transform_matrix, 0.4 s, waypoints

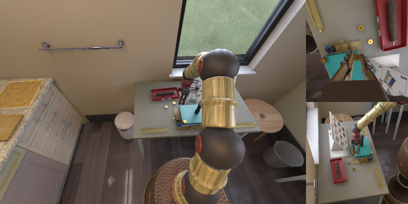R 587 -214 139, 0 1 -100, 94 -34 0, 23. Base. Camera 50 169 951, 58 -16 -80, -27 -96 0
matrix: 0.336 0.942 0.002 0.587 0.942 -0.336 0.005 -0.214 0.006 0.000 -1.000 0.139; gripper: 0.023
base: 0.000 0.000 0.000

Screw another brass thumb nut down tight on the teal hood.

matrix: 0.336 0.942 0.002 0.586 0.942 -0.336 0.005 -0.216 0.006 0.000 -1.000 0.134; gripper: 0.013
